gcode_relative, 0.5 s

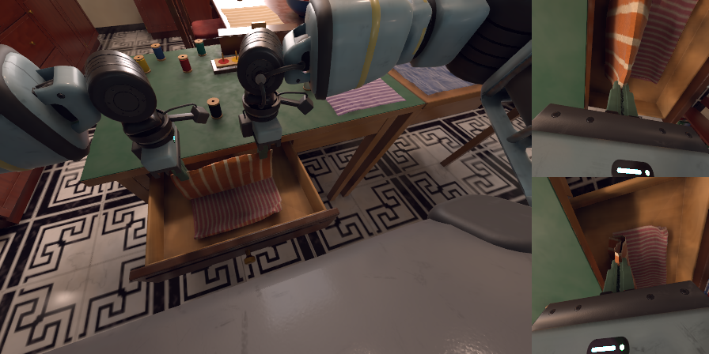R 511 -99 791, 1 0 -100, -100 0 -1, 2. L 504 96 789, 0 0 -100, -100 0 0, 2. Base. Camera 228 -21 1133, 52 -16 -84, -30 -96 0

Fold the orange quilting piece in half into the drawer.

T1 G91 G1 X-27.9 Y0.0 Z-25.2 A0.0 B0.0 C0.0 S1.6
T2 G91 G1 X-28.5 Y0.1 Z-25.0 A0.0 B0.0 C0.0 S0.6
